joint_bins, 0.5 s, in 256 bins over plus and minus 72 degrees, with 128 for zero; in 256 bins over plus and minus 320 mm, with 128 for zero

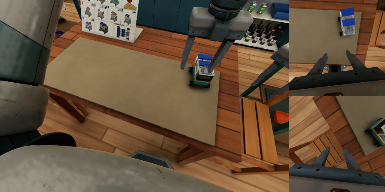R joints 103 62 -98 114 -83 91 -83, 533 -362 114, 0 0 -100, 71 70 0, 60. L joints 119 8 -98 104 117 -80 97, 474 -69 215, 0 0 -100, 10 -100 0, 80. Torso joints 552. Base. Camera 123 17 514, 52 15 -84, 27 -96 0

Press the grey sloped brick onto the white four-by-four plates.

done
